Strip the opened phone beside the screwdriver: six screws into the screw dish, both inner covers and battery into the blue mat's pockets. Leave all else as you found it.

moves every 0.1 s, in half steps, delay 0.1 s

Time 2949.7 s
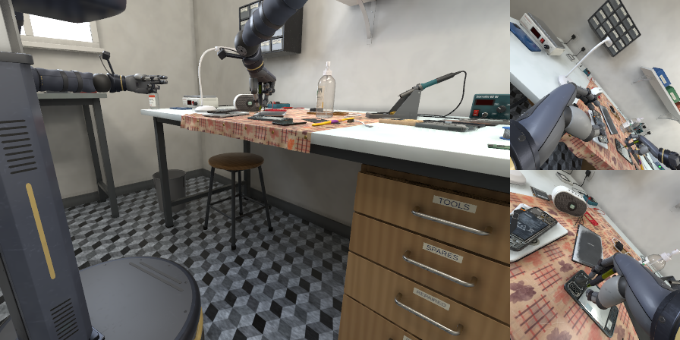C517 R503508491506599514550485585023t515529624i524567625m506567625r490541560l479539555e527435396 L403486529597500475475500403035t515478624i524428625m506428625r490460566l478461559e312483448

R499508502498580499500r500500502l500501503e464546570
R497508501498580499500r500500502l500500504e458546573
R496508502498580499500r500500502l500500503e452544574
R498508503498578499500r500500502e449538572
R498508503498566499500r500500502l501500501e453530558
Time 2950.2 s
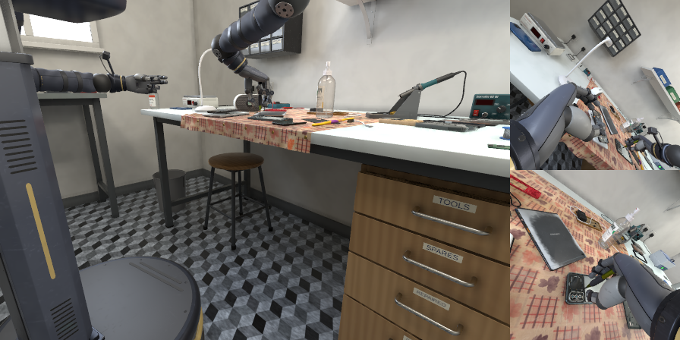C517 R503508491514599506595485528023t515528624i524566625m506566625r490541563l478539559e517447414 L403486529597500475475500403035t515478624i524428625m506428625r490460566l478461559e312483448

R496508502497548501500r500500502e464522541
R498508499499526502500
R501508498500510500500r500499501
hold
hold
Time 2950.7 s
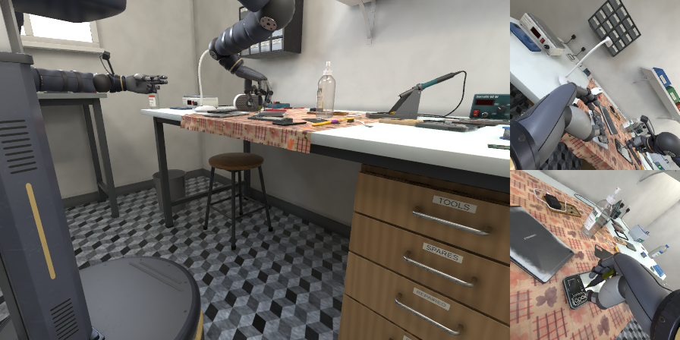C517 R502508492515599502599485498023t515528624i524566625m506566625r490540566l479539560e510451423 L403486529597500475475500403035t515478624i524428625m506428625r490460566l478461559e312483448

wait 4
R498508499t500503500i500496500m500496500
Rm500495500
Rt500503500i500495500
Rt500503500i500495500m500495500
Ri500495500m500495500
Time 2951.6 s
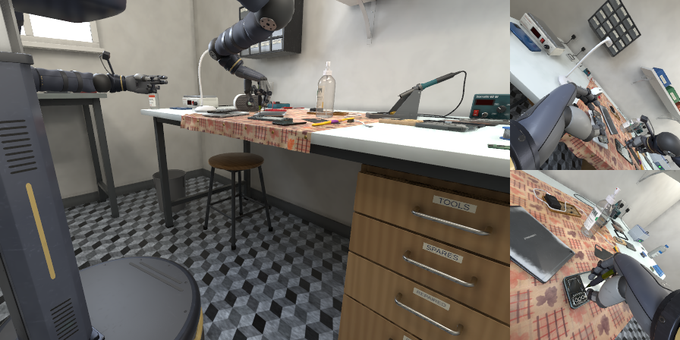C517 R502508492515599502599485498015t515531624i524561625m506562625r490540566l479539560e510451423 L403486529597500475475500403035t515478624i524428625m506428625r490460566l478461559e312483448

Rt500503500i500495500m500495500
Rt500503501i499500500
Rm501500500
Rt500504500
Rt500503499i500495499m500497499l500500499
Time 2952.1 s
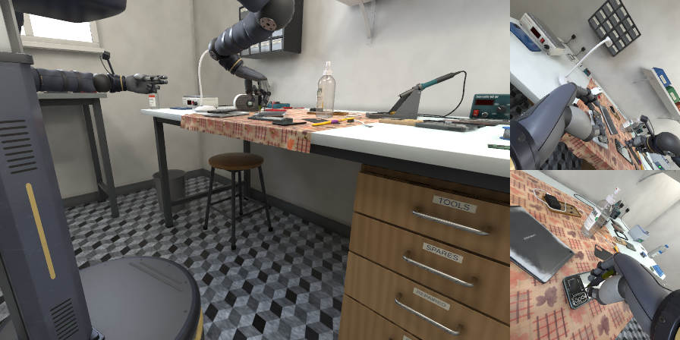C517 R502508492515599502599485498008t515535625i524560626m506558626r490540566l479539560e510451423 L403486529597500475475500403035t515478624i524428625m506428625r490460566l478461559e312483448

Rt501509496i499492498m499493497r500500498l500500497
R501514498t501515494i498489497m499490496r500500497
R501518498t502516494r500500497l501500497
R499518497499496502500t502516494i498490497r500500497l501501497
R499518497499490502500i498490496r500500497
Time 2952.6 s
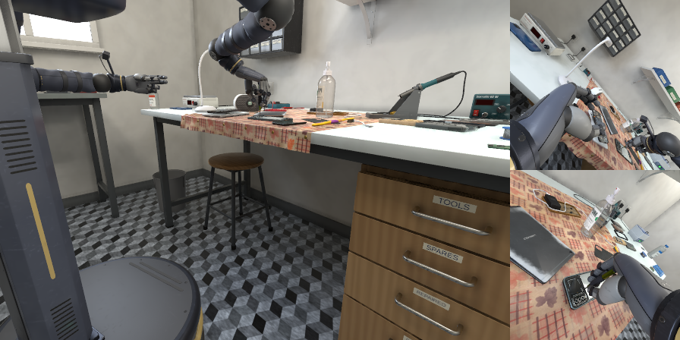C517 R502508492516599502599484499003t515538624i523557626m506555625r490540563l479539557e510451423 L403486529597500475475500403035t515478624i524428625m506428625r490460566l478461559e312483448

R500518496497486501500r500500497l500500498
R500518496496484502500r500500497l500500498
R500518496498480503500
R500518493499476502500i498489496r500501497l500501498
R500518493497472501500
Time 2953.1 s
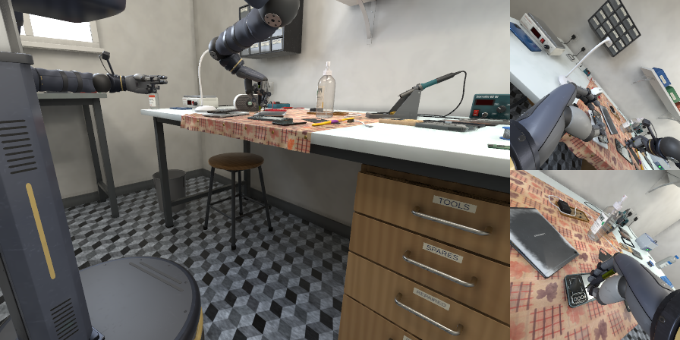C517 R502508491515599504598484514003t515538623i524557625m506555625r490540559l479540553e512450420 L403486529597500475475500403035t515478624i524428625m506428625r490460566l478461559e312483448

R502518494496470502500
R502518494498468503500r500501499l500501499e520486472
R502518494499466502500e521484471
R502518494497466501500e519486470
R500518493496466502500r499501499
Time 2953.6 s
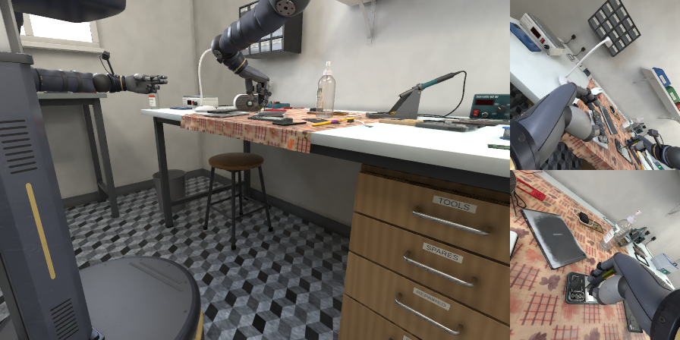C517 R502508491514599509589484542003t515538623i524557626m506554625r490541557l478542551e518446413 L403486529597500475475500403035t515478624i524428625m506428625r490460566l478461559e312483448

R502518494496466502500
R502518494497466501500
R502518494497464501500
R502518494496464502500
R502518494498466503500
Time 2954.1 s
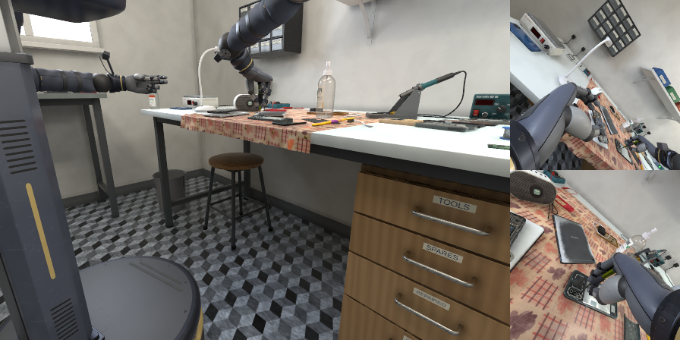C517 R503508491511599512571484568003t515538623i524557626m506554625r490542556l478542551e523442404 L403486529597500475475500403035t515478624i524428625m506428625r490460566l478461559e312483448

R502518494499466502500e513482473
R502518494497466501500
R502518494496466502500t501514494m500494497r500501500
R503518495496466502500
R503518495497466501500
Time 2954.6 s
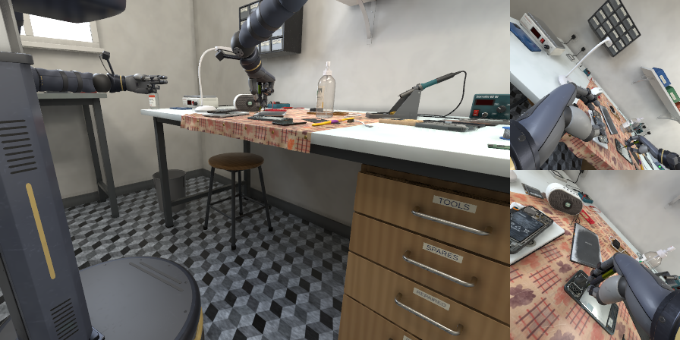C517 R503508491506599515546484587003t515538623i524557626m506554625r490542556l478542551e526436397 L403486529597500475475500403035t515478624i524428625m506428625r490460566l478461559e312483448

R503518495497468501500
R503518495496468502500
R503516495496472502500
R502516497497476501500
R500514496497478501500e504480505
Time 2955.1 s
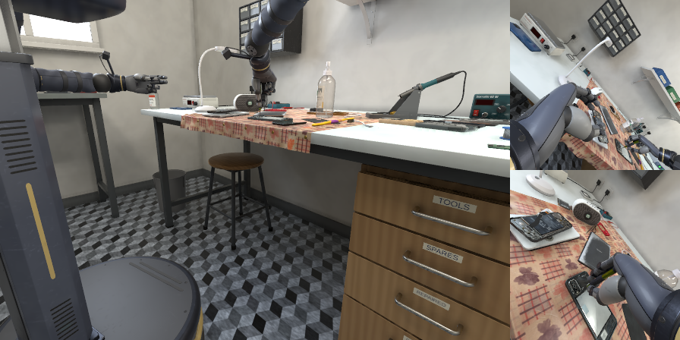C517 R503508491502599516519484597003t515538623i524557626m506554625r490543556l478542551e528432393 L403486529597500475475500403035t515478624i524428625m506428625r490460566l478461559e312483448

R502514497497482501500e504482505
R502512497497486501500t501514495i497488495
R500512496497490501500
R502512497499494502500
hold
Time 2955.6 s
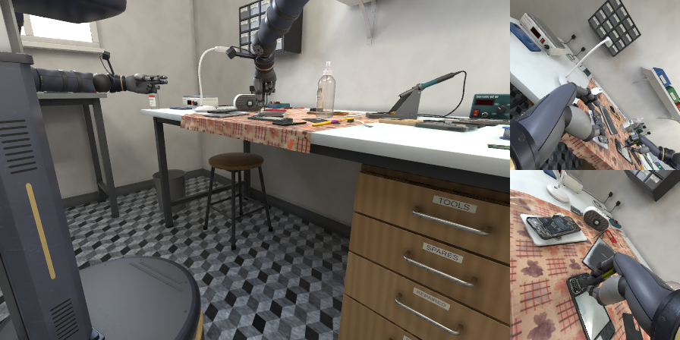C517 R503508491500599516505484599003t515537623i523557625m506554625r490543556l478542551e529427393 L403486529597500475475500403035t515478624i524428625m506428625r490460566l478461559e312483448

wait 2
R499510497t501508498i499494498m500497499
Rt500500499i500499500m500499500
R501508498497500501500t500499500i500502500m500502500
R499508497497504501500t500497500i500503500m500503500
R499508497497518501500t500496500i499503499m500504499
